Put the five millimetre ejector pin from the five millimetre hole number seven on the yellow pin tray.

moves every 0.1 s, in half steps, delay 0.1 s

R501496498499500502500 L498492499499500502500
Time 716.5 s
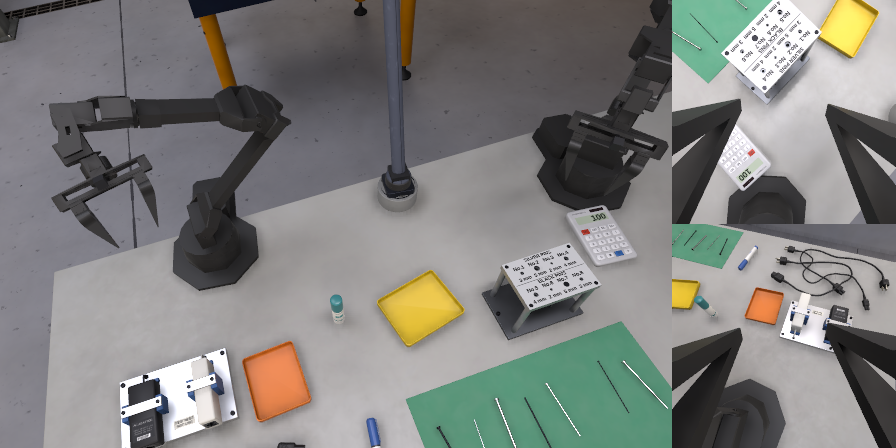C554 R414645350541572444420500440066 L604656380469585458414494551066

R513498498500494500500 L498496487503494502500
R533504499503484499500 L498504471513484501493
R564512498506470497500 L498516443528470500500
R593518499511458493500 L502532418545458498494
R614522499512450491500 L504548398558450497500
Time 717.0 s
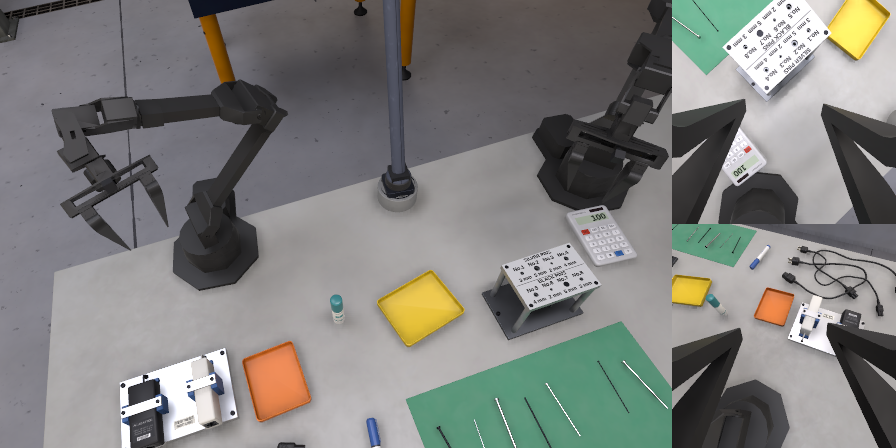C554 R422646350549573453428504431066 L603660373475591467408489538053

R626524499514446492500 L508558387568446495493
R634526497513444494500 L509558385572446496500
R639528495513444494500 L512558389575448495493
R645528497510446494500 L510552395579452495500
R652526498508448493497 L508548403581456496493
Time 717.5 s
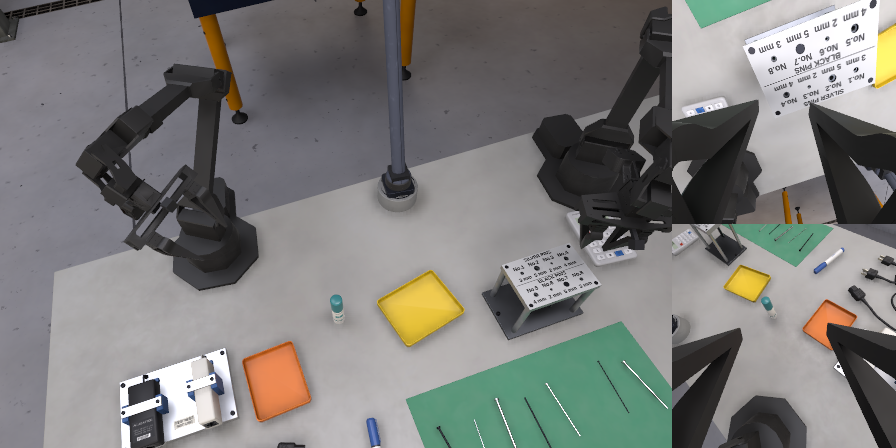C554 R446651349565573480456515411066 L605673353485599505401485498039

R656524498507452492500 L504548410582458499500
R658522499508456491493 L501554415580460505494
R661516499505462491500 L491570432573456517500
R663514498503464490496 L481586454560450532500
R663514498502470489500 L473588479551458539500
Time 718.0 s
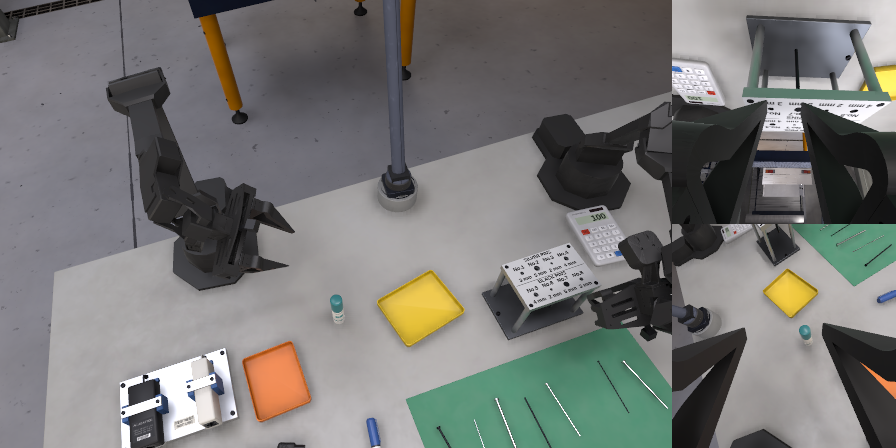C554 R479658349570571510490523403055 L605690337471578555409496458026

R662514497501474487496 L470576499547480539500
R660514496500478484500 L475570520545504531500
R660514496498484483497 L479560532539520520500
R660514496497488482500 L486542529525526512500
R662514497496494479496 L489530523515526506500
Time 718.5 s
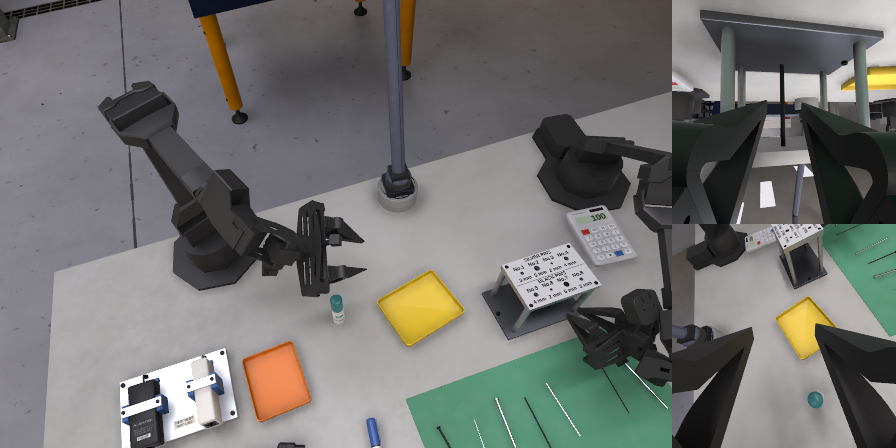C554 R510664348572565522507525403048 L601706340458552574411494454026

R662514497494498478500 L491516516507522504500
R663514498492504477496 L494504506
R662512500491508476500
R661512501489512475497
R661510501487514474500
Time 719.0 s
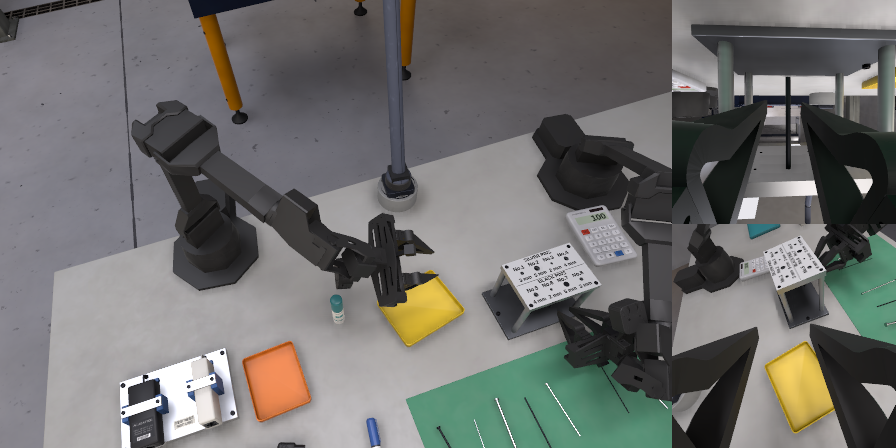C554 R538670348579558519509520402037 L600710342465548580408496462026

R661510501486516473496
R660510500484516472500
R658508499485518475496
R647506498484518477500
R635502498485516478500
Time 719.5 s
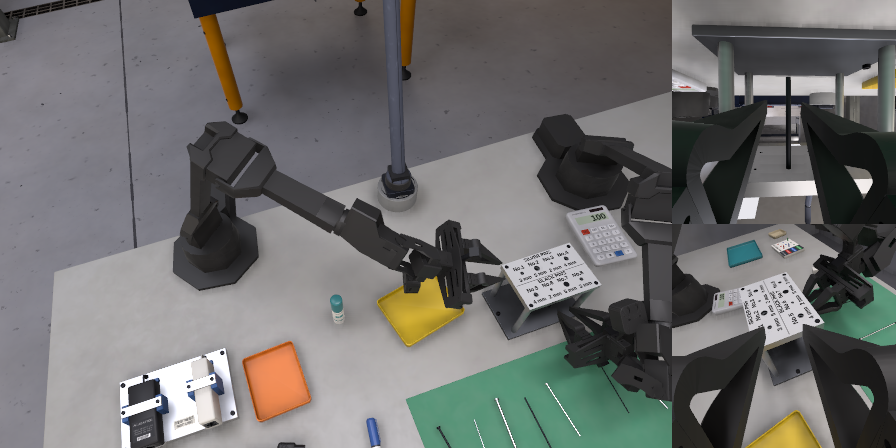C554 R569677347588547505501510400029 L600710342465548580408496462026

R617496498484512479500
R597492496487512483500
R578486497487510486500
R562482497489508487500
R542476499
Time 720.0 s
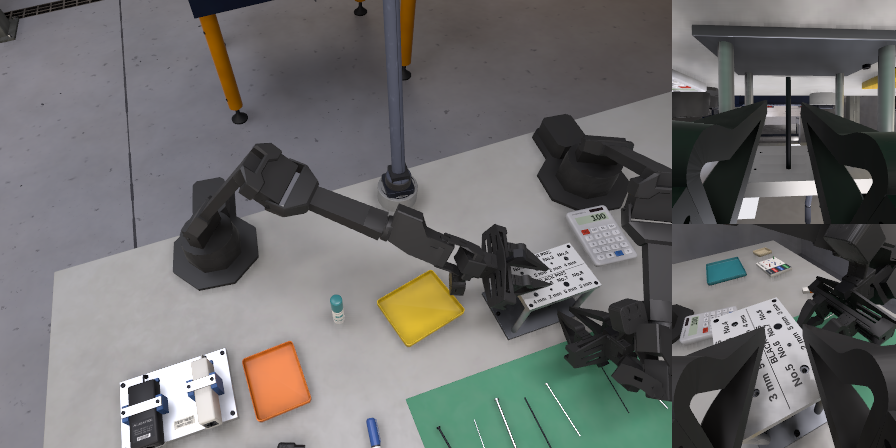C554 R590682347592540494492502400029 L600710342465548580408496462026

hold
R513470498
hold
hold
L495488501497500501500
L487490514498498499500
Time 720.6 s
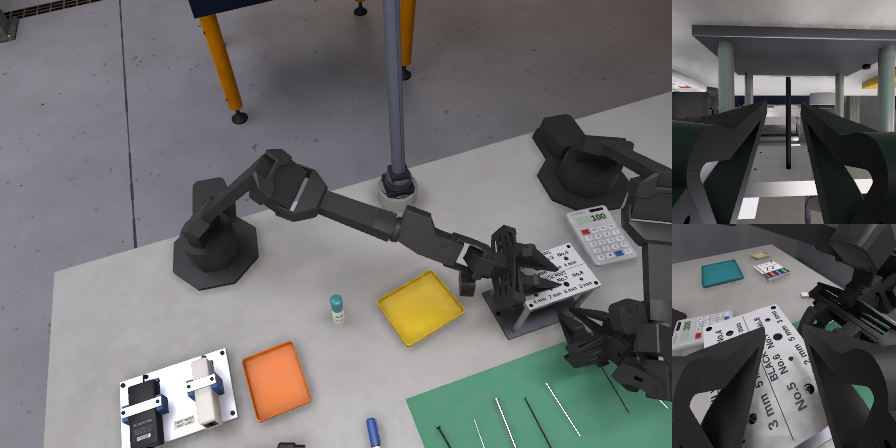C554 R593683347592538492492500400029 L600710342465548580408496462026

L480494526502496497500
L475492532502496497500
L471486530499498497500
L474484524498498499474
L481482517
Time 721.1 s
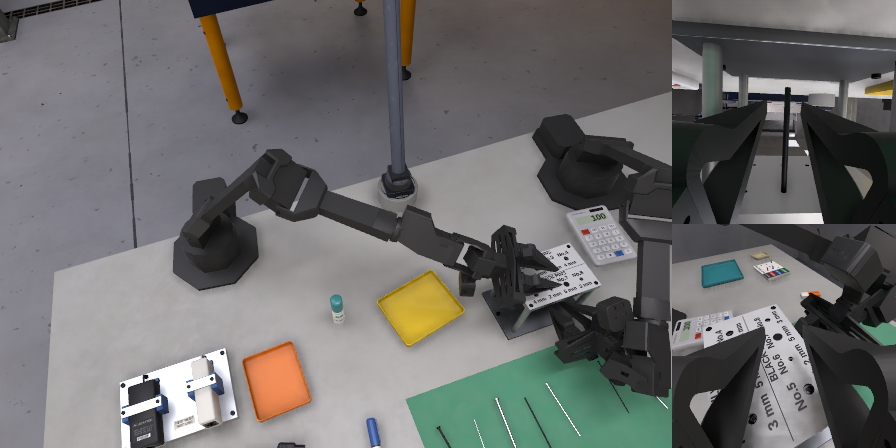C554 R593683347592538492492500400029 L598713347465545582408500460026

L489476507496498500500
hold
L495472497
hold
hold
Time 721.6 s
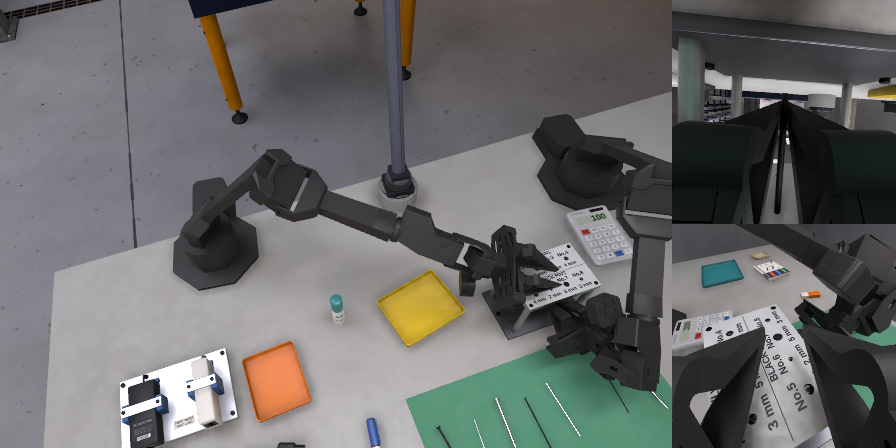C554 R593683347592538492492500400029 L596714350465544583408502460004

L494466494
L494456494495500501500
L494446494
L494438494
L492436493491500504500
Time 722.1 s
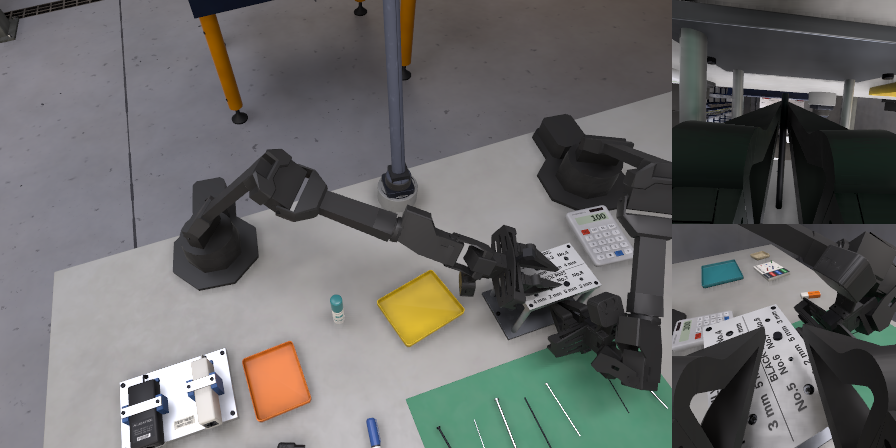C554 R593683347592538492492500400029 L596713350465543583408503460003

L492438491
L492438491
hold
hold
hold
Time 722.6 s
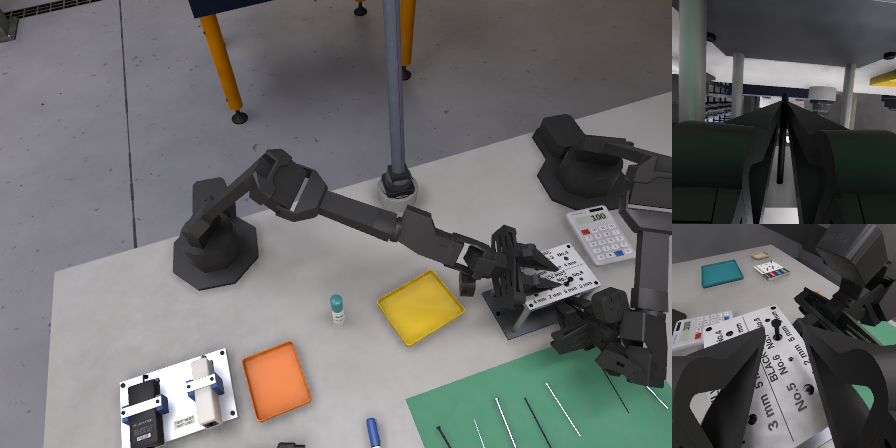C554 R593683347592538492492500400029 L596708350465543583409503460004

R507472500
R516480500497502494500
R529488503
R538494506498502492500
R543498509498502492500
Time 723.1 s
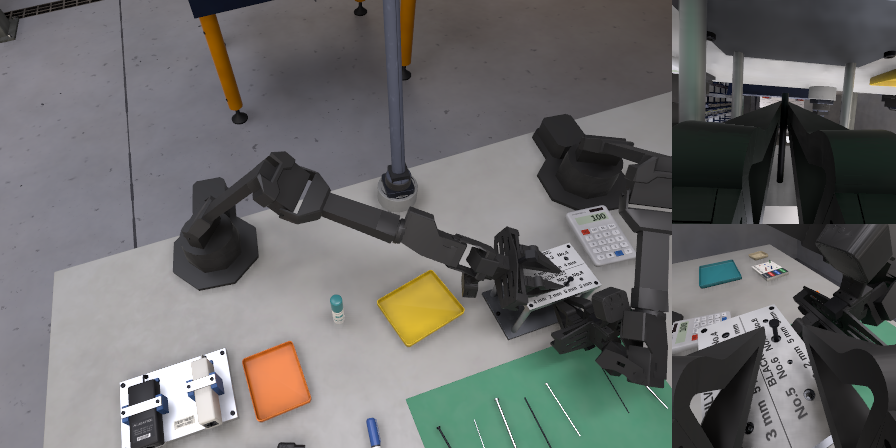C554 R596685347592538491491500400029 L596708350465543583409503460004

R539496509
R534490506495502493500
R523482504495502493500
hold
R509470501
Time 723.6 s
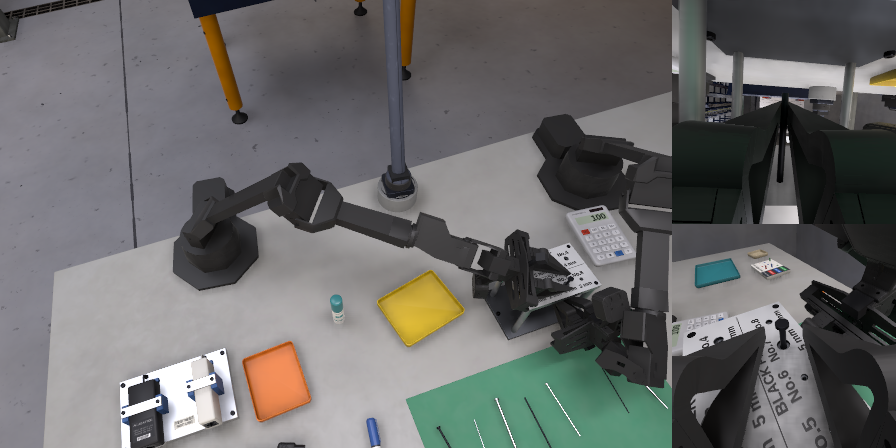C554 R601689348592537490489500401029 L596708350465543583409503460004

R507468500497500494471
hold
hold
hold
hold
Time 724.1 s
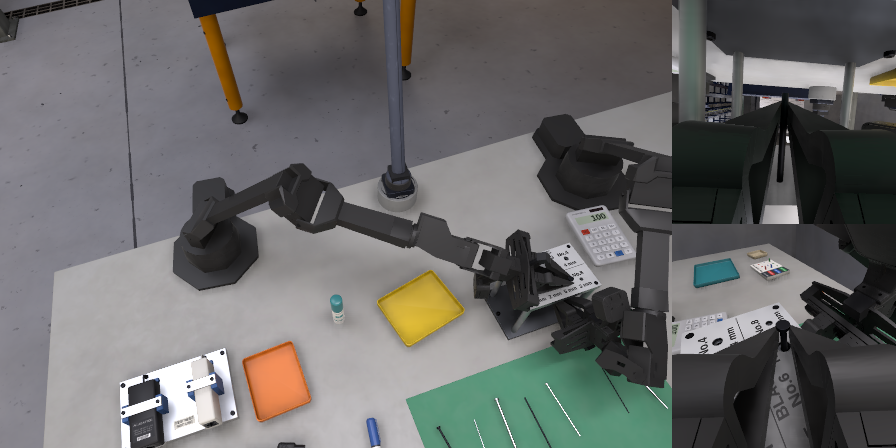C554 R602689348592537490489499401007 L596708350465543583409503460004

hold
hold
hold
R501460498
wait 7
R503460499500500493510
R503460499500500493508
hold
hold
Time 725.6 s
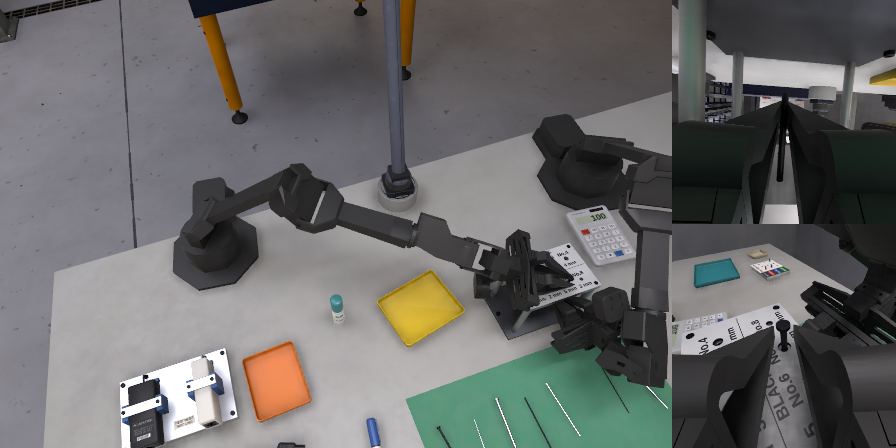C554 R602689348592537490490499401017 L596708350465543583408503460004

L494464494489502503500
L495460493487504502500
L496456491486506501500
hold
hold
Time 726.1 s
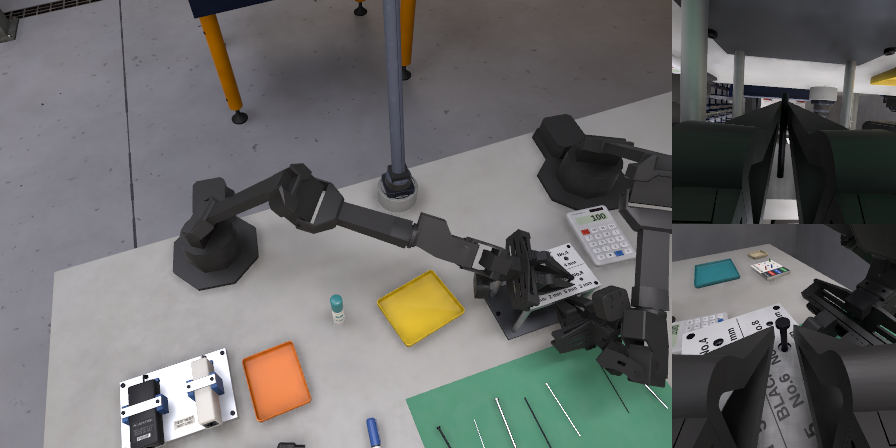C554 R602689348592537490490499401015 L596707350466544583408502461004

hold
R501462498497500494485
hold
hold
hold
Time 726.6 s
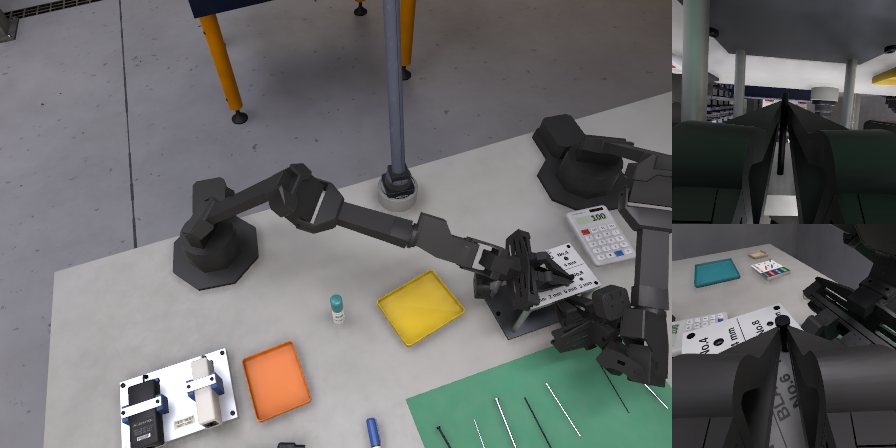C554 R602689348592537490490498401003 L596707350467545583408503462004

hold
hold
L495464493491502504516
hold
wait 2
R501452498 L497472489489500503500
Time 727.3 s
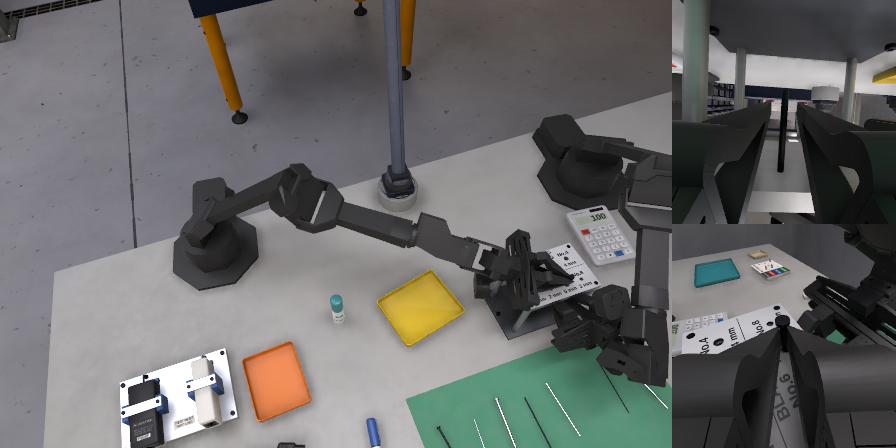C554 R602689348592537490490498401003 L596706350467545583408502462020

R500416500499500490500 L504490473486498501500
R498380503498500487500 L515508455481496496500
R496352502 L522516434466492492500
R496330502 L529516422455492485508
R498308503 L528502419446492482500
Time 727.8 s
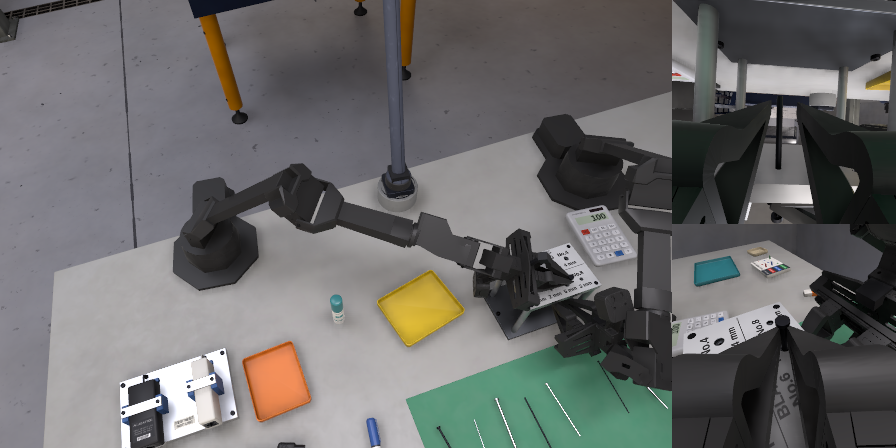C554 R601689348591540490489500401004 L598709344467554578408501460020

R497286505490498481500 L525492425448494479540
R490268506482496480500 L521482440461496484538
R474278508469490489500 L516472453474498489500
R451298509446480497500 L510466467
R430308508427468502500
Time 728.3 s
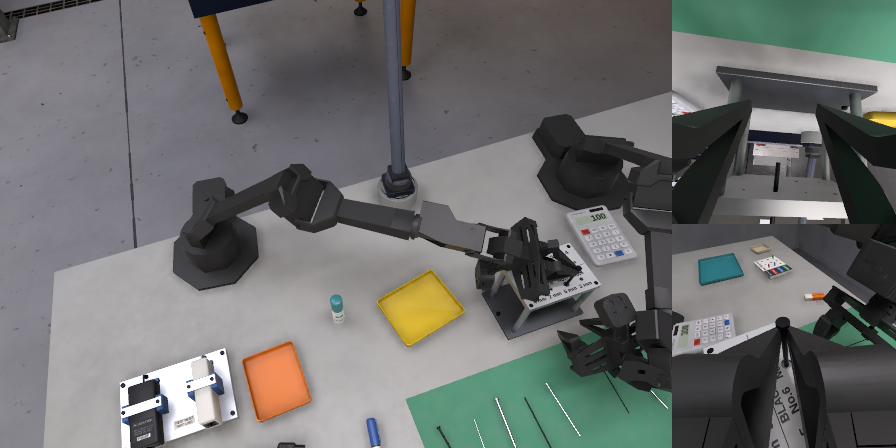C554 R600680348588547491493494400004 L602712333472573562410502457059

R412310509411456506500
R503460502505504491500 L497484498496500502500
hold
R534386501
hold
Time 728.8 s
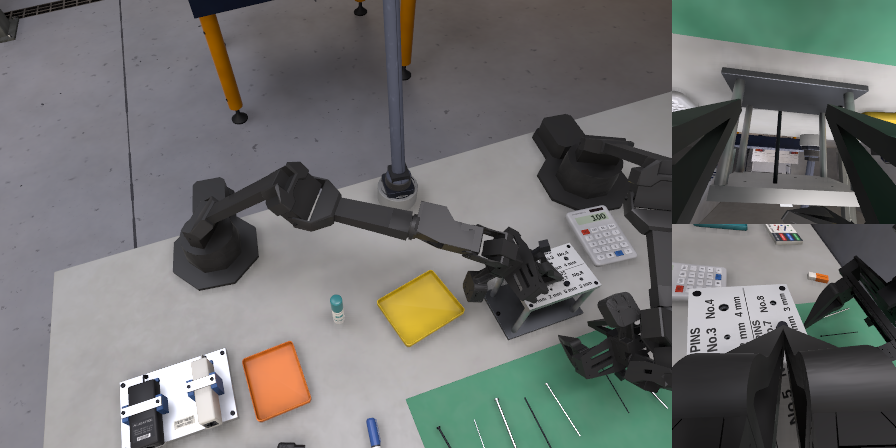C554 R597684347584553491501481402000 L603711332473575561410502457066

R507464504
hold
R505470503501500491528 L496486502500500504460
R509474508503498488500 L492490518513502510500
R514480513507498483500 L486494536526502515500
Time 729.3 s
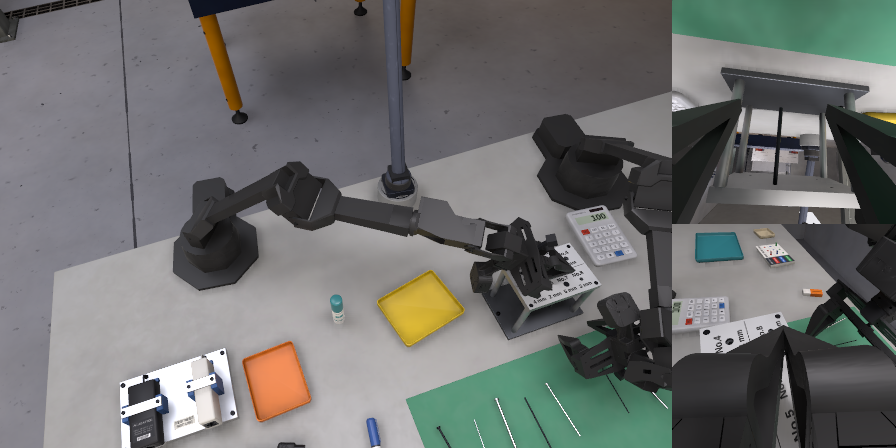C554 R599680347586550490498485401000 L603711332472574561410502457063

R515490514510500483500 L481500552536504518500
R515498511513502482500 L480502558537504519500
R514502508513504482500 L479500555533504519500
R512504507513506482500 L478496550528504516500
R510504503515508483500 L479488541518502513500
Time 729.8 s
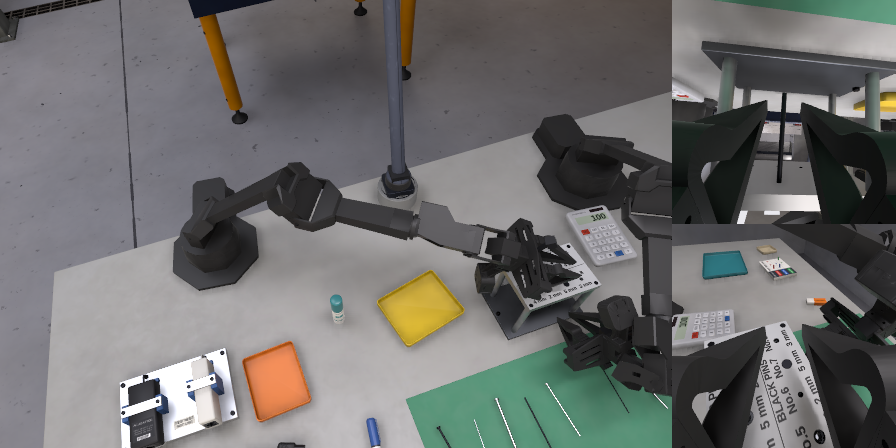C554 R601681349591541493496491400028 L600712342467555576409501459026

R509504501514510485500 L480482535513502510500
R505500499510508487500 L481478528505502507500
R504496498508508491500 L482474519500502507500
R503490499504504493500 L483470513
L486470508
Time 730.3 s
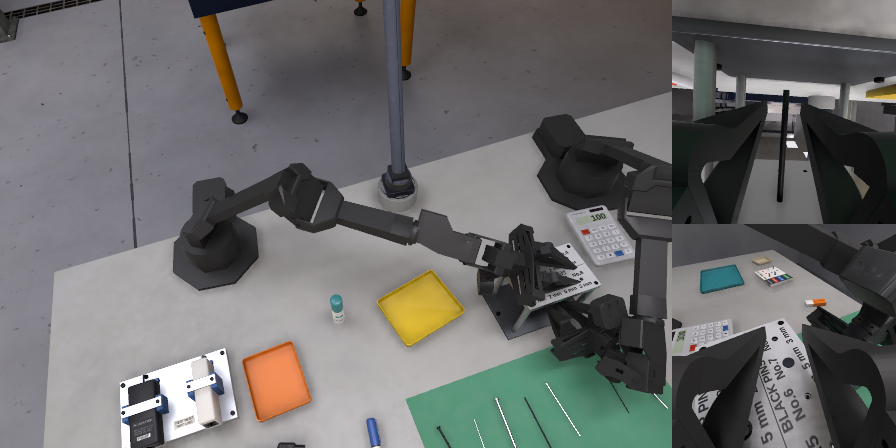C554 R602685348593535491490499400028 L597714349465545582408502460026

L490470506493500505500
L493472500
R502484501
L494472494493500505474
hold
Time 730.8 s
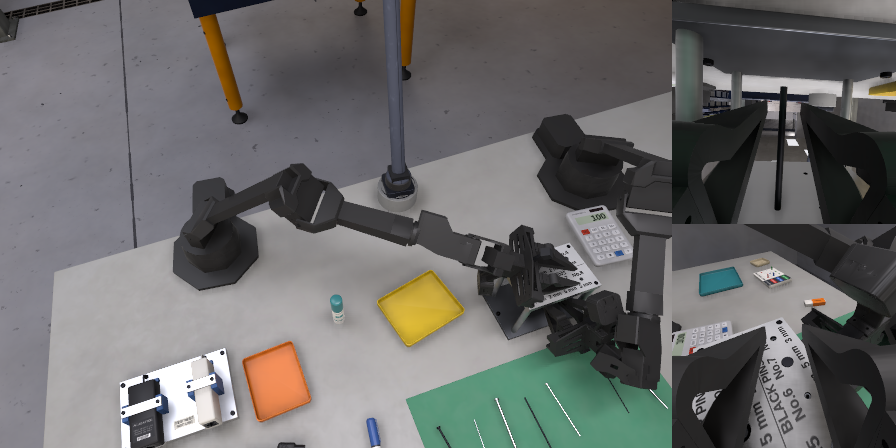C554 R603685348593535491490500401028 L596713350465545582408501461026

hold
hold
hold
hold
L496468495
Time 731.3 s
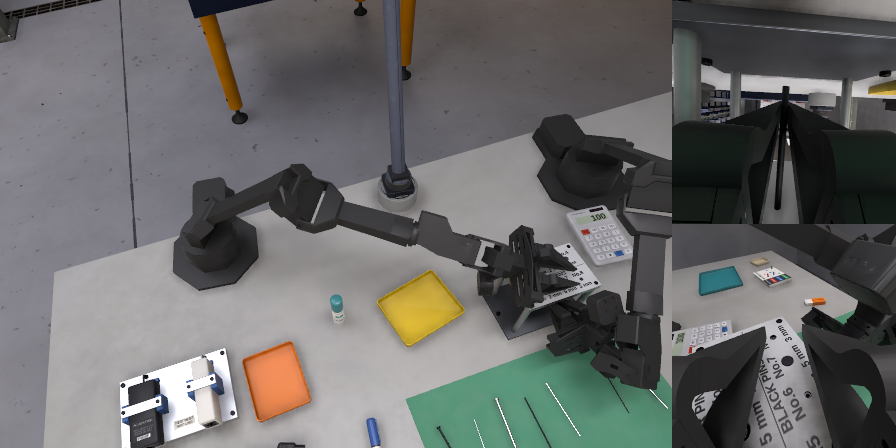C554 R603685348593535491490500401028 L596713350465544582408501460004

L498458496495500501500
L498446496
L498438496
L496440495
L497448494
L497458494
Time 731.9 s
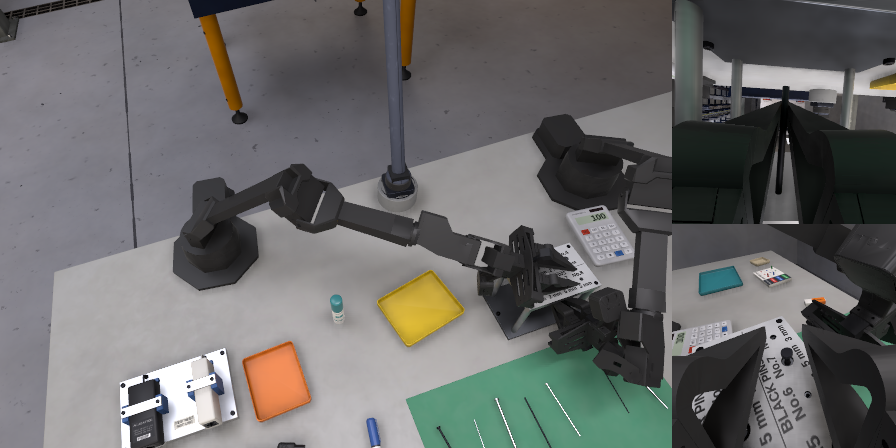C554 R603685348593535491490500401028 L596710350465544583408502460004

hold
hold
R501484503499500497500 L495462493
R499486502500500500500 L495458493
R499490502 L495456493
R499490502499500502500 L496454491
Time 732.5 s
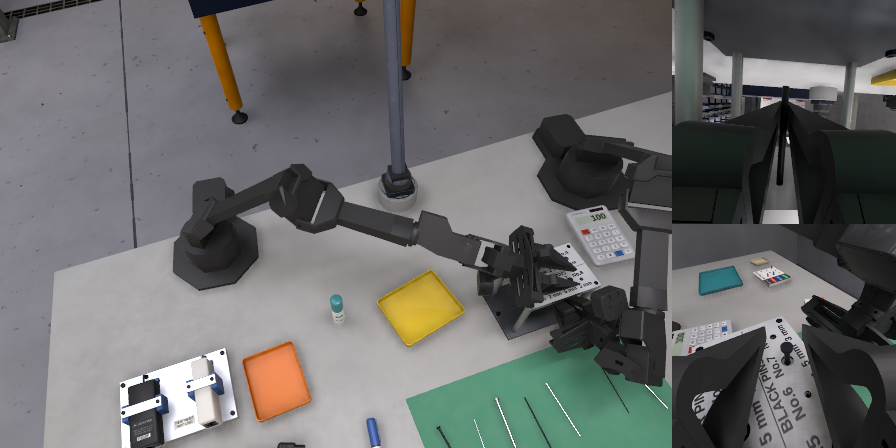C554 R602686348593535490490501401028 L596708351465543583408502460004

R499488502
hold
hold
hold
R501482503499500497472
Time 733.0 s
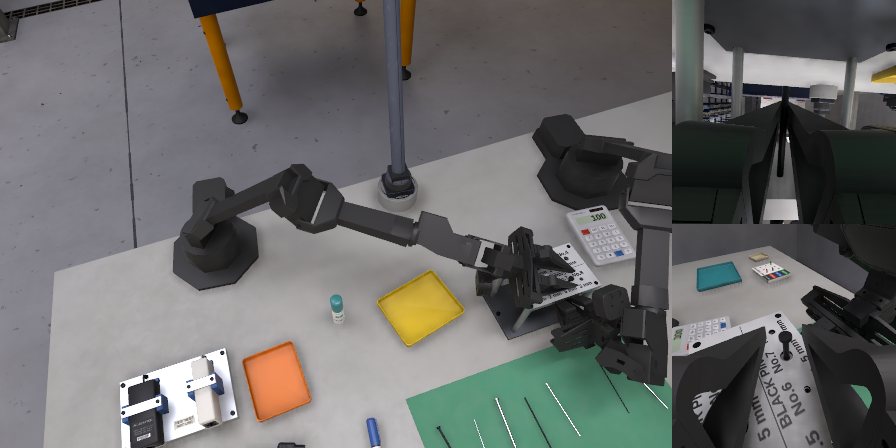C554 R602687348592537490489500401028 L596707350465543583408502460004

hold
hold
hold
hold
hold
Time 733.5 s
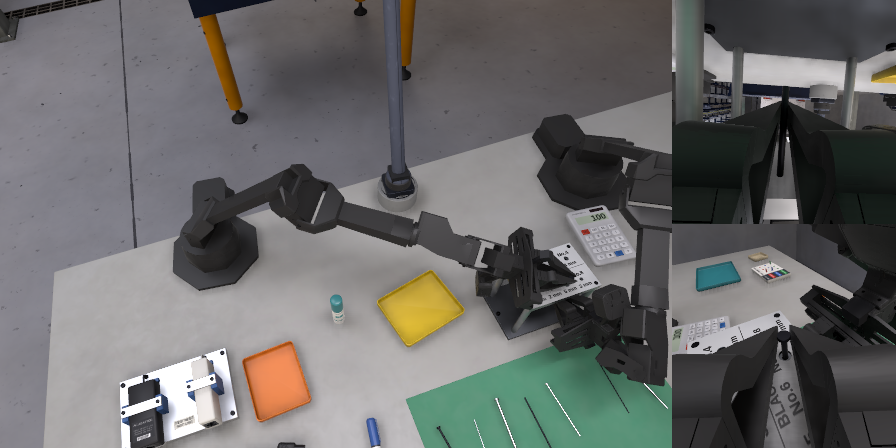C554 R602687348592537490489500401008 L596707350465543583408502460004

hold
hold
L495466493491500504516
hold
hold
L497466494
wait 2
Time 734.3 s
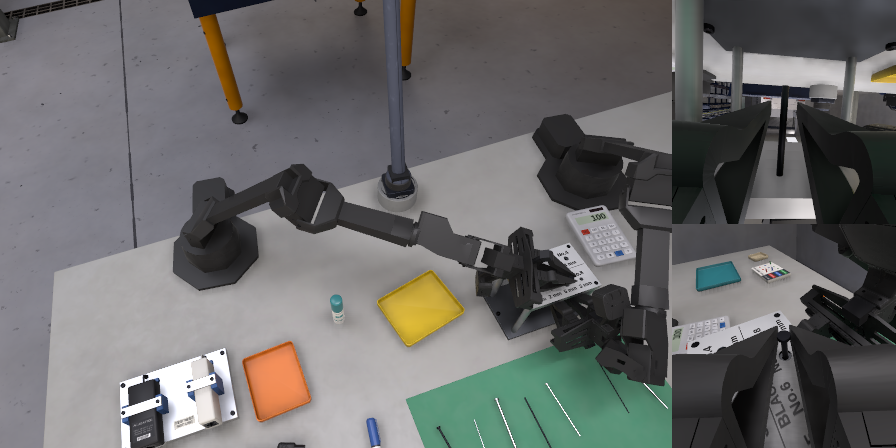C554 R602687348592537490489500401008 L596707350465543583408502460020

R502456504500500493500 L502476485490500501500
R502410504499500486500 L510496471488500497500
R503380502498500483500 L518510453481500493500
R502364504497500482500 L525524438473498491500
R501354503 L526518432463496488500
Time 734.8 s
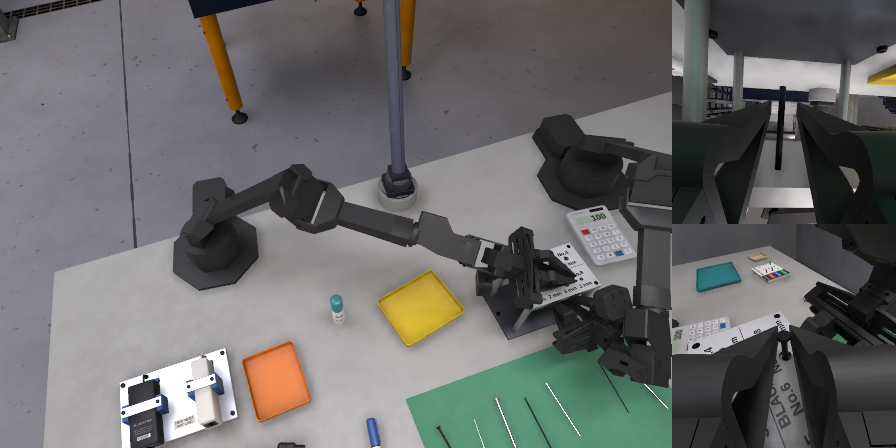C554 R602686348592537490489501401008 L597707348466547581408502461020

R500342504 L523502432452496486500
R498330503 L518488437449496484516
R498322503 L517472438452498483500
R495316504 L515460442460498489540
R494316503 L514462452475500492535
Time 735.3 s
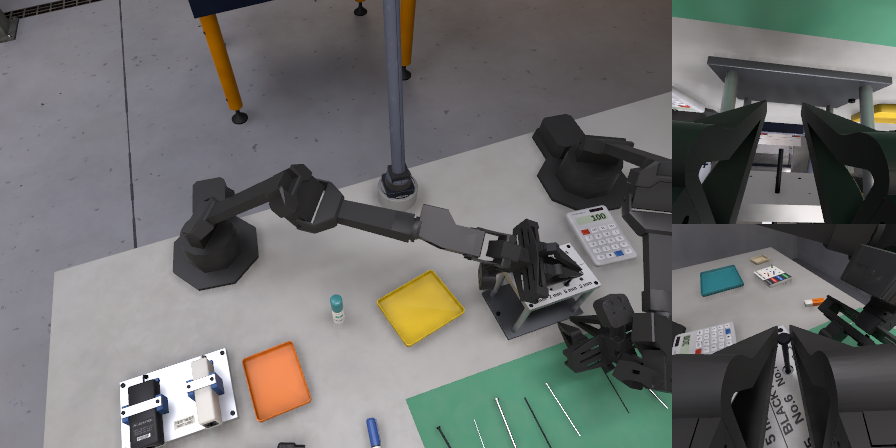C554 R603680348592539490489502401009 L601713337471568567409502458031

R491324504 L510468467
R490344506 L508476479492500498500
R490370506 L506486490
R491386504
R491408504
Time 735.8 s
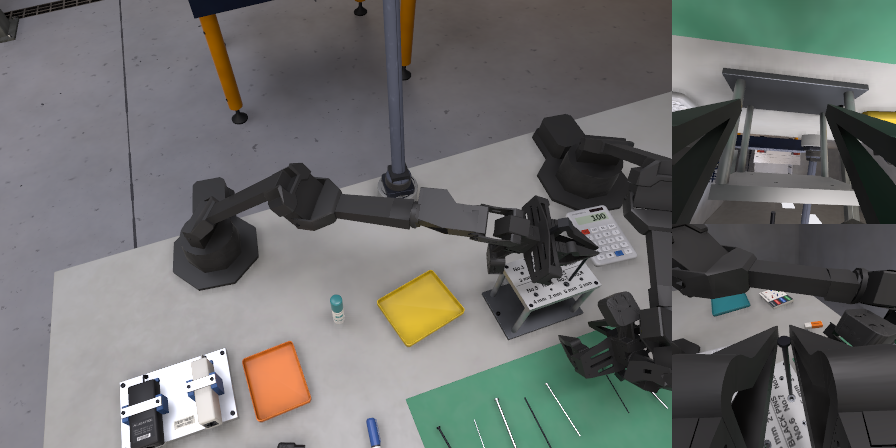C554 R603661348593534490489501401009 L603710332474575561409502458066

R494438503
hold
hold
hold
R486440504489498491500
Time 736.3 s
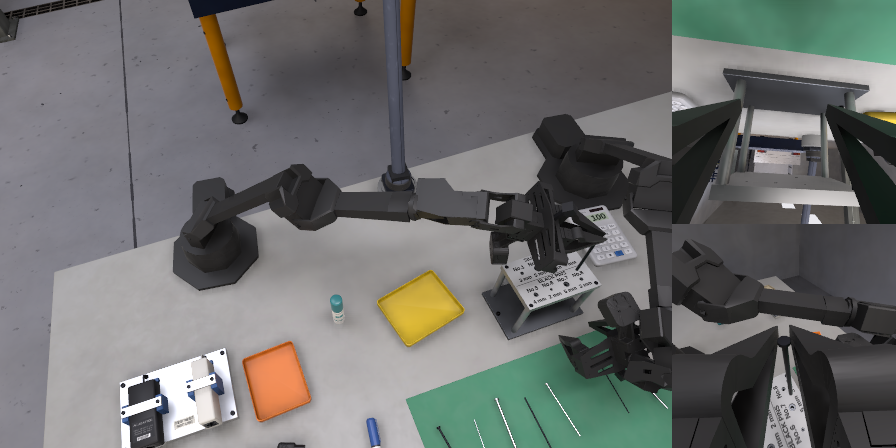C554 R602654348594532490489500401009 L603710332474575561409502458066

R474418505476494493500
R455422506455484502500
R435428508437476512500
R421448505425468521500
R414472501421466528500
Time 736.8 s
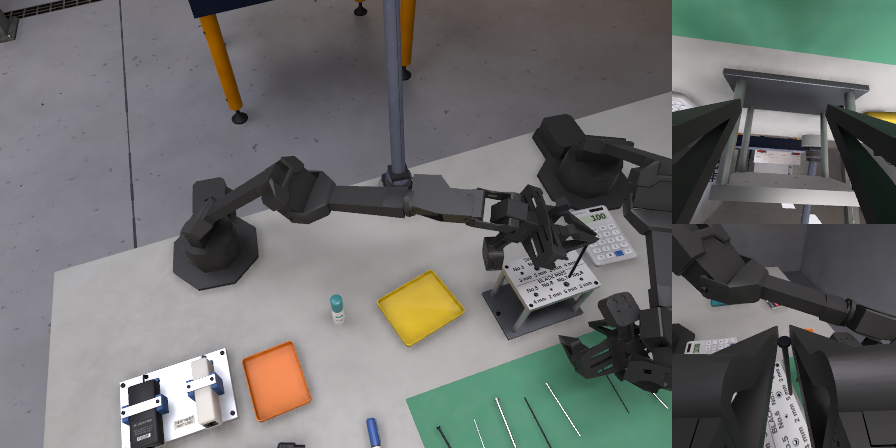C554 R598652349593535490498479402009 L603710332474575561409502458066

R411476501421460528500
R411476501423456529500
R414476505426452528500
R414478505427450529500
R414486505430448529500
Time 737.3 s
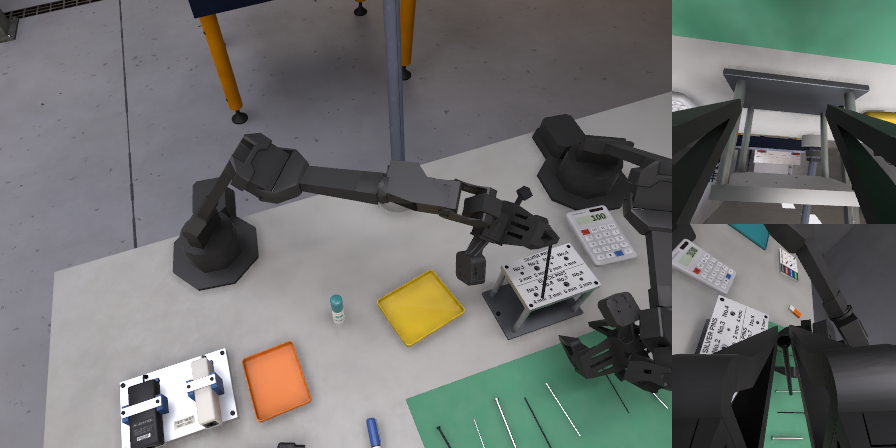C554 R581658350582556493540433437009 L603710332474575561409502458066

R414490505432444530500
R415494504435440529500
R413496503436438530500
R413500503439436529500
R416502502442434531500
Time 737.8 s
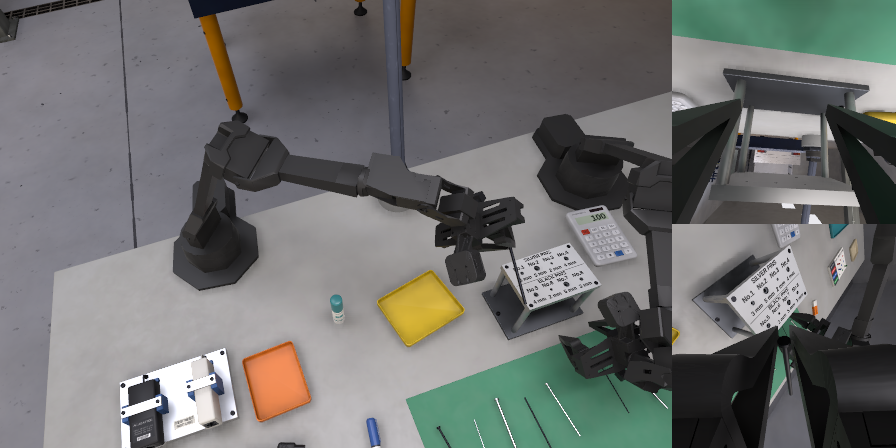C554 R566666351567574495574433496009 L603710332474575561409502458066

R417506503445430531500
R417510503448428530500
R416514502452424530500
R416516502455424529500
R416522502460422530500
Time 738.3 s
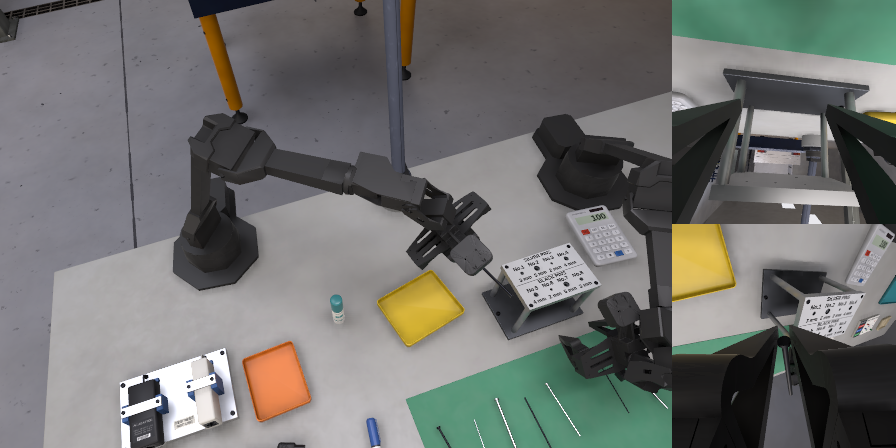C554 R552674352550587497575459552009 L603710332474575561409502458066

R418524501462422529500
R423526501468424528500
R430524501473430523500
R440520500477440519500
R449514500482448515500
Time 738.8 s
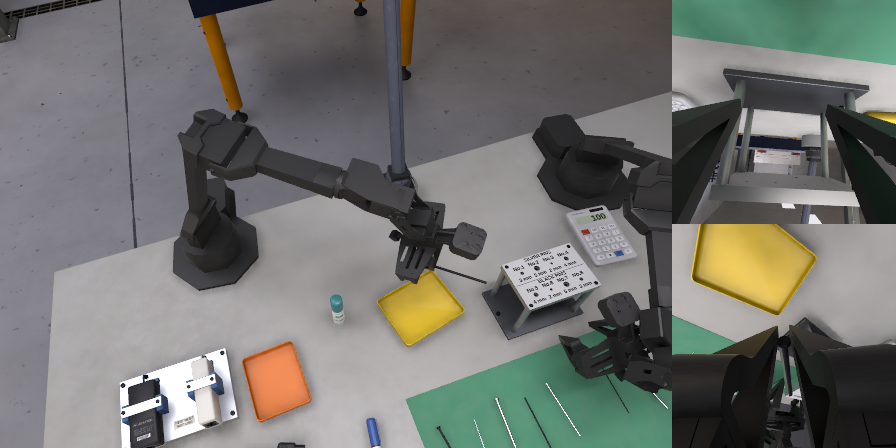C554 R537686353529596497538491592009 L603710332474575561409502458066

R461504500487460511500
R470496499492472507500
R482486499495484501500
hold
hold
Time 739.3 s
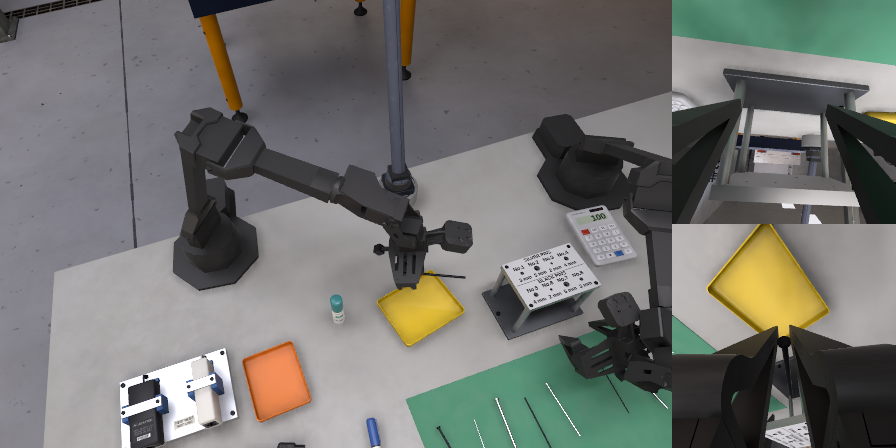C554 R529693354518598497511501599009 L603710332474575561409502458066

hold
R495488493495496493500
R493506489493490492500
R489534482493486492500
R484552479492484493500
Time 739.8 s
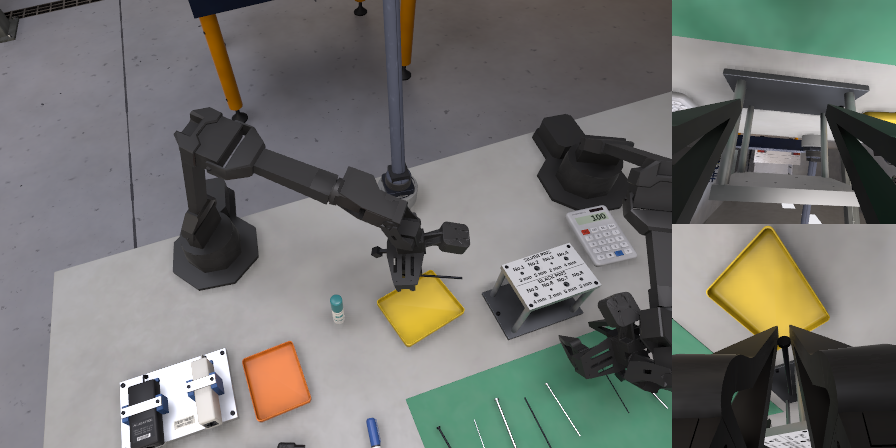C554 R528696353518598496506502600009 L603710332474575561409502458066

R482566480494484494500
R484574484496486495500
R490572489498490496500
R492564493498494496500
R498550496
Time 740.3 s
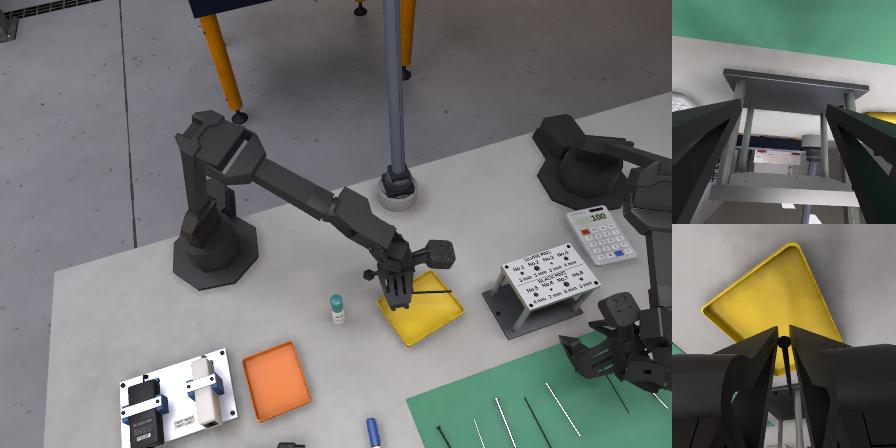C554 R524711350520598495496506600009 L603710332474575561409502458066

R499538497499498497500
R502528497
R502520497
hold
hold
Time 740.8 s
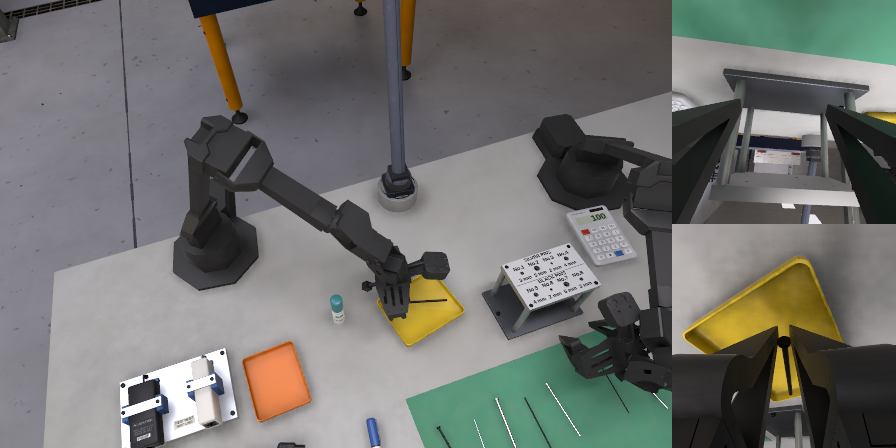C554 R524718350521598495494506600009 L603710332474575561409502458066

hold
hold
R502502497
R502508497
R502510497
R501508498
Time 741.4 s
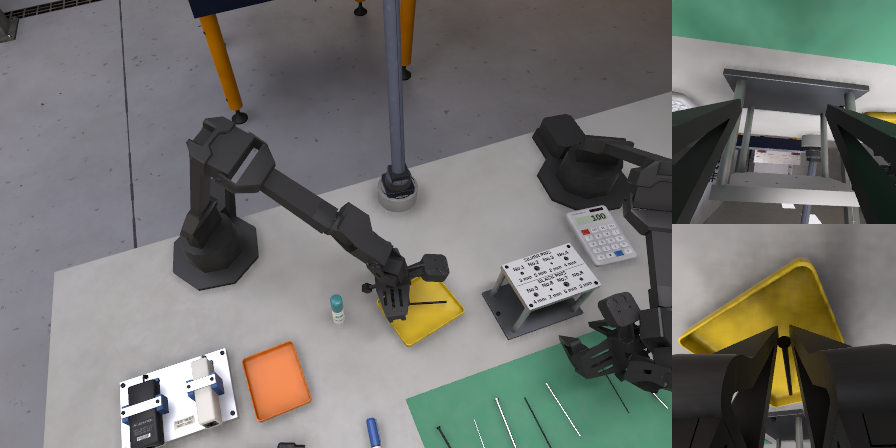C554 R524720350521598495494506600009 L603710332474575561409502458066

hold
hold
hold
R508484498499500495500
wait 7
R508484498499500495513
hold
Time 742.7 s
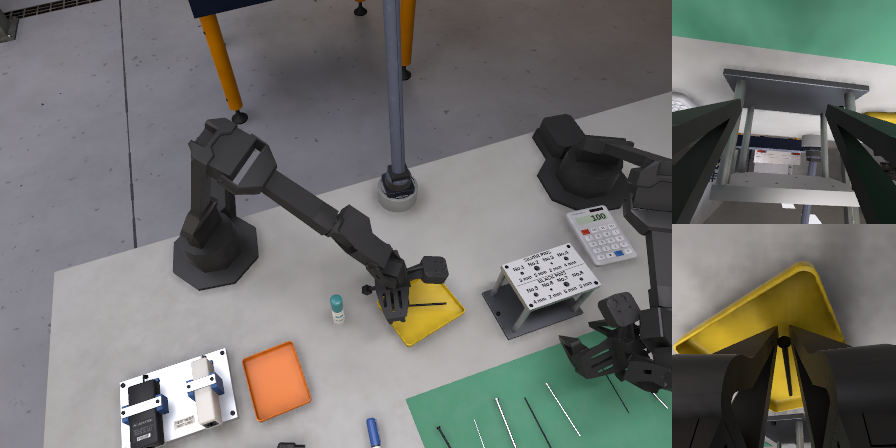C554 R524721350521598495494506600009 L603710332474575561409502458066

hold
R507484500
hold
R510466499
R514438496497500494504
